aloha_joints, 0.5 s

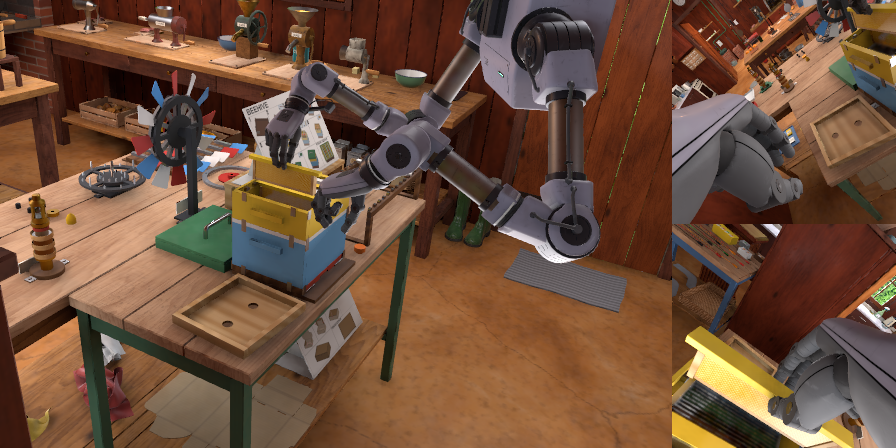R joints 21 -3 99 34 -94 -50, 539 -139 349, 5 10 -99, 49 87 11, 12, tips 15 33 124, 22 61 125, 5 60 125, -12 43 56, -28 40 51. L joints -7 37 133 43 -74 -1, 430 301 408, 8 -5 -100, -87 48 -10, 23, tips 15 -28 125, 22 -66 125, 5 -65 125, -11 -40 66, -27 -38 60. Torso joints 788. Base. Camera 524 1382 962, -8 -89 -46, -100 5 8
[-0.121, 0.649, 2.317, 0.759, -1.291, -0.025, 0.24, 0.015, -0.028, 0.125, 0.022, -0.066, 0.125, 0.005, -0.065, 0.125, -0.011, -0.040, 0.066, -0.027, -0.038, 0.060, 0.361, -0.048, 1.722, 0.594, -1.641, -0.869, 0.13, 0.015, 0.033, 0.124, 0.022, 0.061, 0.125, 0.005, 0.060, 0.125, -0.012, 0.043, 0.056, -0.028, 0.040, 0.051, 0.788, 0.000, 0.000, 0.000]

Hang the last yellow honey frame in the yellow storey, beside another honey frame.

[-0.119, 0.646, 2.318, 0.756, -1.296, -0.026, 0.23, 0.015, -0.028, 0.125, 0.023, -0.066, 0.126, 0.005, -0.065, 0.125, -0.011, -0.040, 0.066, -0.027, -0.038, 0.060, 0.361, -0.046, 1.724, 0.598, -1.640, -0.868, 0.00, 0.019, 0.062, 0.111, 0.021, 0.045, 0.119, 0.005, 0.046, 0.118, -0.012, 0.042, 0.056, -0.027, 0.040, 0.051, 0.788, 0.000, -0.002, -0.002]
